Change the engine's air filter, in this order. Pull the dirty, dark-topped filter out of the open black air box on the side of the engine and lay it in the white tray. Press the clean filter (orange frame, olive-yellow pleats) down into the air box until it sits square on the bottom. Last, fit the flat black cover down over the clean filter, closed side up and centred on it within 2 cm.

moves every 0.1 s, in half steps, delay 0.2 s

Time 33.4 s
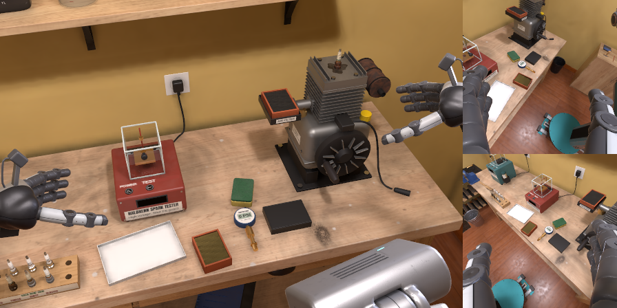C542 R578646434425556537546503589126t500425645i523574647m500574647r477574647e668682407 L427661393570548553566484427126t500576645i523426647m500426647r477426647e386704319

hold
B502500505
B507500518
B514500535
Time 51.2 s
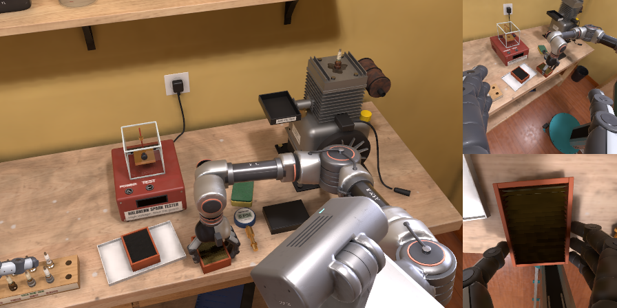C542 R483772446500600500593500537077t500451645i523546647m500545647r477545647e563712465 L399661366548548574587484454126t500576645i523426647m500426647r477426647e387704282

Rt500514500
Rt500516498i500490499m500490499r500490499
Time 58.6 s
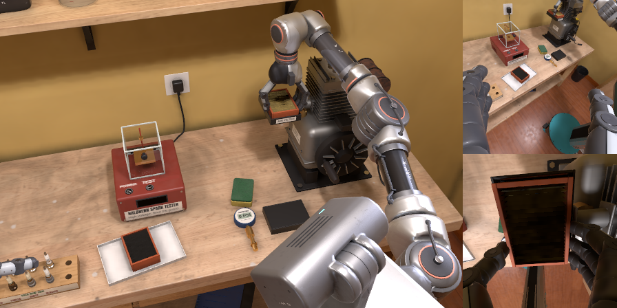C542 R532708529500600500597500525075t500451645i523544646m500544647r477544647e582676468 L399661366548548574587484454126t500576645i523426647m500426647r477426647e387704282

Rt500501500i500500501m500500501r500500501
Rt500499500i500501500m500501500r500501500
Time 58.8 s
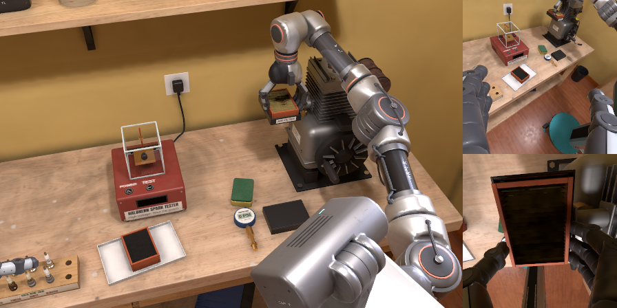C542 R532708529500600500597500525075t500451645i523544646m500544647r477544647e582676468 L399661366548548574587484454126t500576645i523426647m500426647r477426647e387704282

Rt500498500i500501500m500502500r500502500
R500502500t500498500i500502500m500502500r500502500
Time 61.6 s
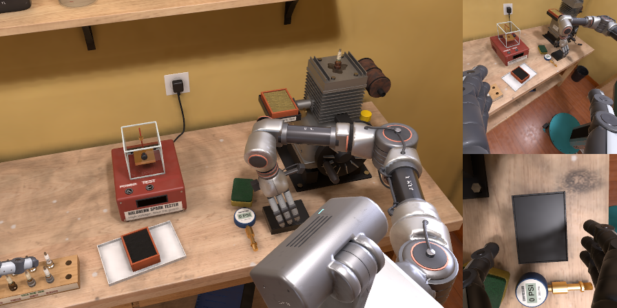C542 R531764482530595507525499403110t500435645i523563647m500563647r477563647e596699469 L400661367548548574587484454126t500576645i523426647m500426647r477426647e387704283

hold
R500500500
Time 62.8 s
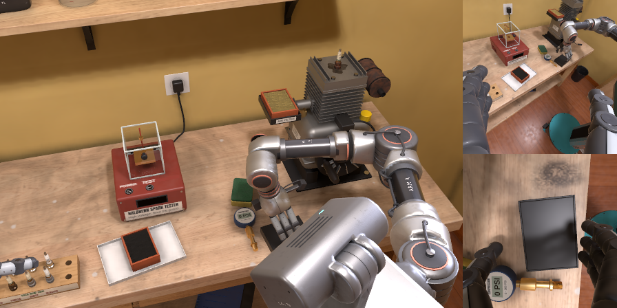C542 R531767466529595511535501407100t500442646i523560647m500560647r477559647e596701469 L399661366548548574587484454126t500576645i523426647m500426647r477426647e387704283

R509536503r500502500
R507528502m500501499
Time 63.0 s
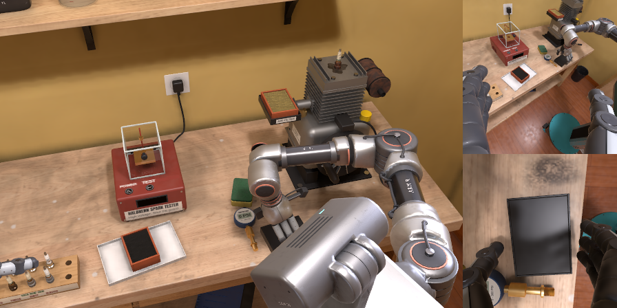C542 R533771465529595511536500407101t500441646i523559647m500560647r477558647e597703469 L399661366548548574587484454126t500576645i523426647m500426647r477426647e387704283

R503514501i500501500r500501500
hold
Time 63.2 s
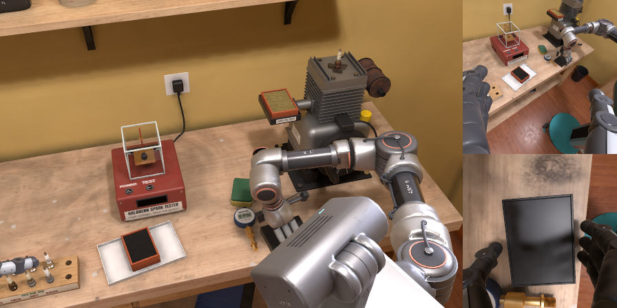C542 R533775465529595511536500407105t500438645i523560646m500561647r477561647e598705468 L399661367548548574587484454126t500576645i523426647m500426647r477426647e387704283

R500500500
hold
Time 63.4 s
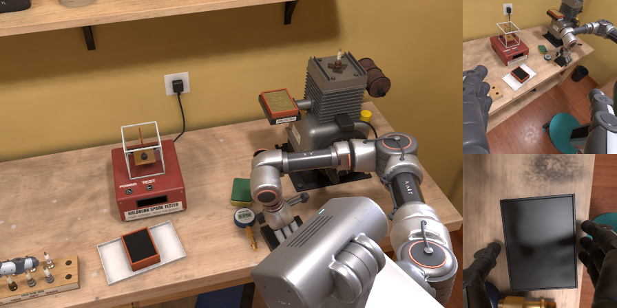C542 R533775465529595511536500407105t500438645i523561646m500561647r477561647e598705468 L399661366548548574587484454126t500576645i523426647m500426647r477426647e387704283

Rt500504500i500497500m500497500r500498500
Rt500509500i500491500m500491500r500492500
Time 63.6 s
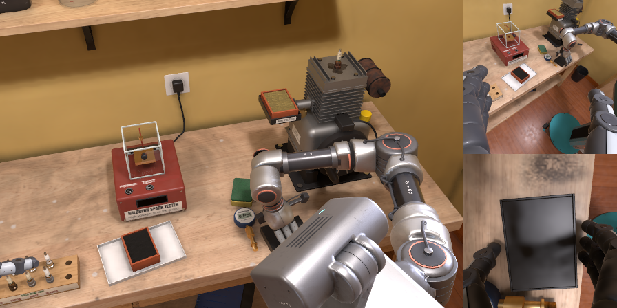C542 R533775465529595511536500407105t500438645i523561647m500561647r477561647e598705468 L399661366548548574587484454126t500576645i523426647m500426647r477426647e387704283

Rt500512500i500488500m500488500r500488500
Ri500488500m500488500r500488500
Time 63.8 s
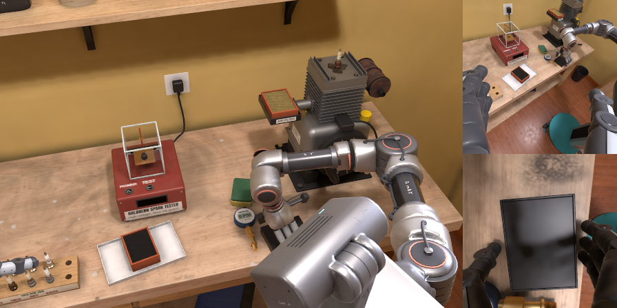C542 R533775465529595511536500407099t500441645i523558647m500558647r477558647e598705468 L399661367548548574587484454126t500576645i523426647m500426647r477426647e387704283

Rt500507500i500495500m500495500r500495500
Rt500498500i500499500m500499500r500500501
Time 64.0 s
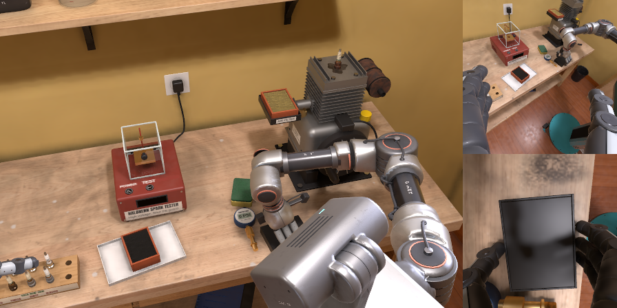C542 R533775465529595511536500407088t500445645i523551646m500551646r477552647e598705468 L399661366548548574587484454126t500576645i523426647m500426647r477426647e387704283

Rt500506501i500497500m500497500r500498500
Rt500512501i500494500m500494500r500494500
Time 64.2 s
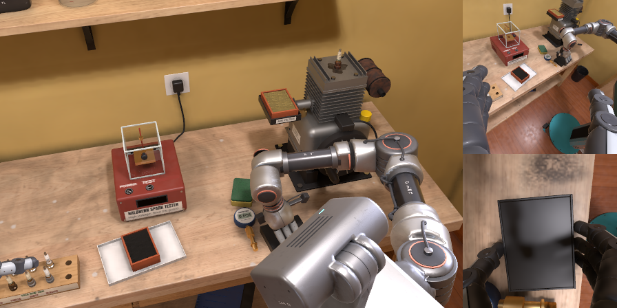C542 R533775465529595511536500407089t500444645i523551646m500551646r477551647e598705468 L399661366548548574587484454126t500576645i523426647m500426647r477426647e387704283

Rt500514501m500493501r500492500
Rt500517500i500489500m500489500r500489500
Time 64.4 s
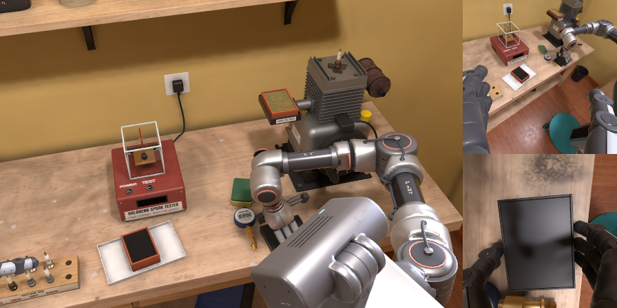C542 R533775465529595511536500407088t500445645i523551646m500551646r477551647e598705468 L399661366548548574587484454126t500576645i523426647m500426647r477426647e387704283

Rt500517500
hold
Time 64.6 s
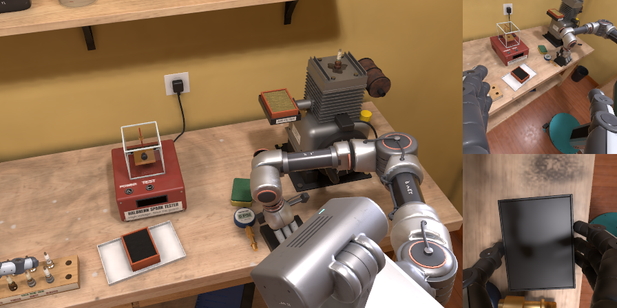C542 R533775465529595511536500407087t500445645i523550646m500550647r477550647e598705468 L399661366548548574587484454126t500576645i523426647m500426647r477426647e387704283

hold
R500482500
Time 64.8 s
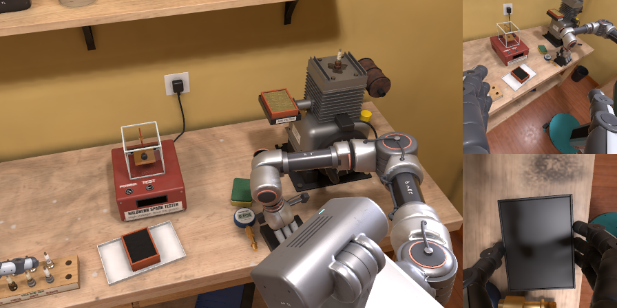C542 R533775465529595511536500407087t500445645i523550646m500550646r477550647e598705468 L399661366548548574587484454126t500576645i523426647m500426647r477426647e387704283

R500460500500498500500
R499432503501494502500
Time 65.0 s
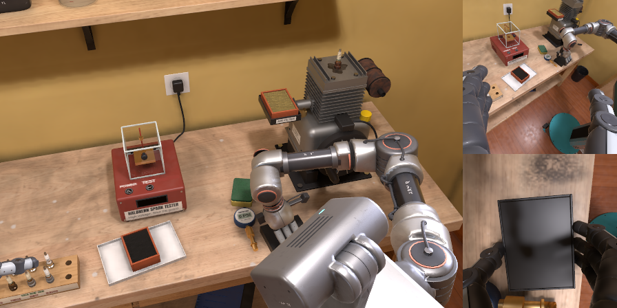C542 R533773465529595511536500407087t500445645i523550646m500550646r477550647e598704468 L399661367548548574587484454126t500576645i523426647m500426647r477426647e387704283

R495410504502488506500
R491404505505480509500
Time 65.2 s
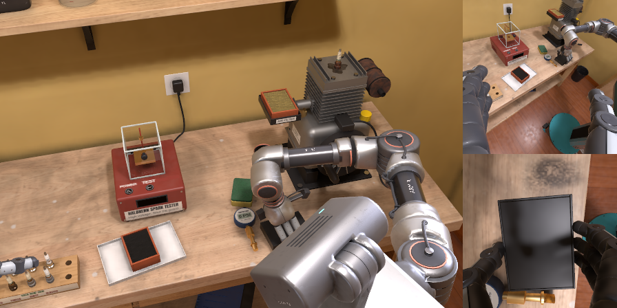C542 R533766466528595512538501407087t500445645i523549646m500550646r477550647e599701469 L399661367548548574587484454126t500576645i523426647m500426647r477426647e387704283

R490408507506472513500
R487412511507468515500e522456495
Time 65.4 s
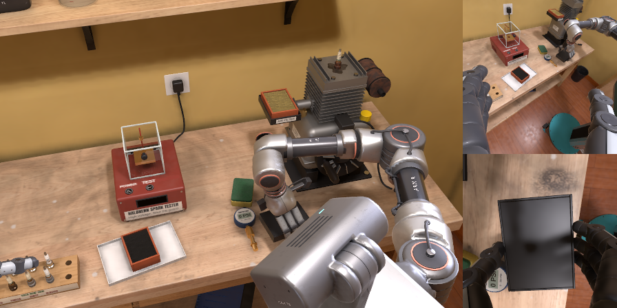C542 R532755466523596516544504411087t500445645i523549646m500550646r477550647e601696469 L399661366548548574587484454126t500576645i523426647m500426647r477426647e387704283

R487416511507468515500e525458494
R487418511505468515500e525462492
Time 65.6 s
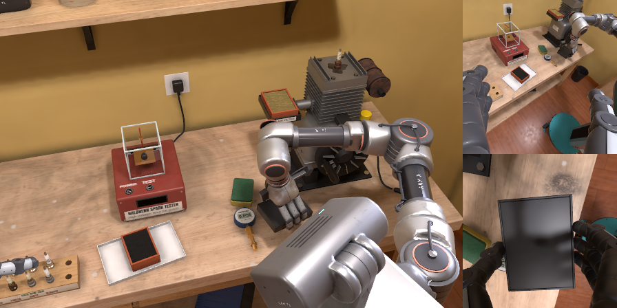C542 R531746467515597521555509417087t500445645i523549646m500550646r477550647e604691468 L399661366548548574587484454126t500576645i523426647m500426647r477426647e387704282

R488420510505468515500
R487418512507468515500
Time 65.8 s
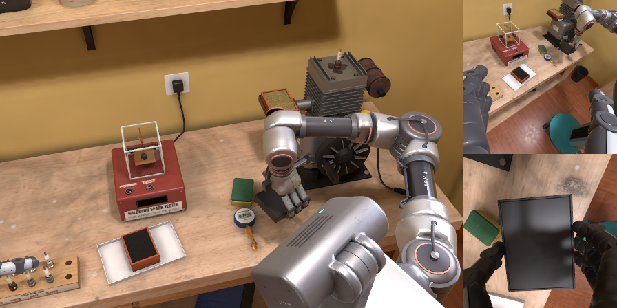C542 R529736469507597524564514425087t500445645i523549646m500550646r477550647e607687467 L399661366548548574587484454126t500576645i523426647m500426647r477426647e387704282

R488418516507468515500
R489422526507468510500
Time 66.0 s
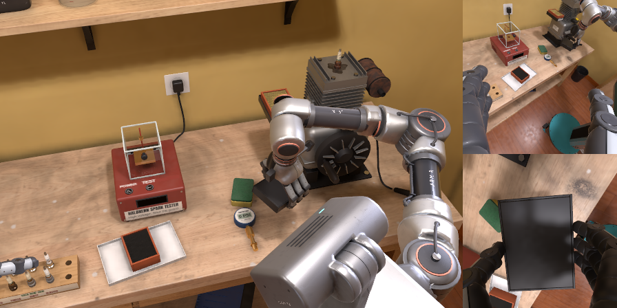C542 R527727470498596527572520434087t500445645i523549646m500550646r477550647e610684466 L399661366548548574587484454126t500576645i523426647m500426647r477426647e387704282

R491428532506468506500
R493444530506474505500
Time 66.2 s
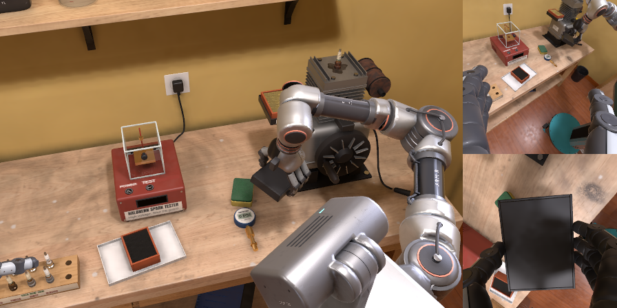C542 R526718473490595529579525444087t500445645i523549646m500550646r477550647e612682465 L400661366548548574587484454126t500576645i523426647m500426647r477426647e387704282

R495462523505484503500
R498482513503492501500
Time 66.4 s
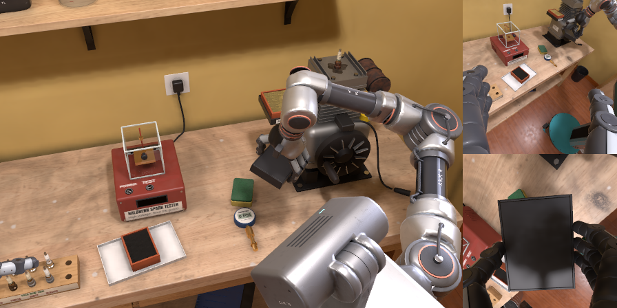C542 R525711476485595529584527453087t500445645i523549646m500550646r477550647e613680465 L399661366548548574587484454126t500576645i523426647m500426647r477426647e387704282

hold
R500500500
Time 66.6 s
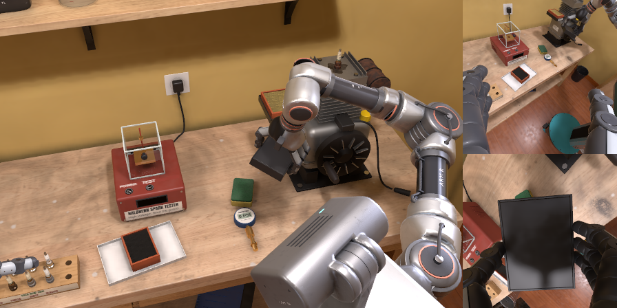C542 R525709478484594529586528457087t500445645i523549646m500550646r477550647e613680465 L399661367548548574587484454126t500576645i523426647m500426647r477426647e387704282

hold
R500498500
